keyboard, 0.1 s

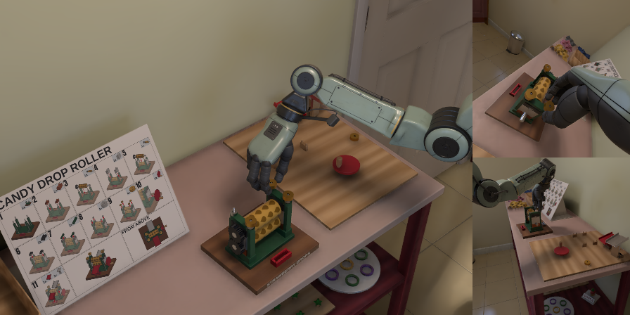R 85 1187 1277, 0 100 1, -73 0 -69, 27, tips 19 33 149, 31 79 150, 8 79 150, -13 48 80. Base. Camera 1358, 0 66 75, 100 0 0

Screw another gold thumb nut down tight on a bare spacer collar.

> q8
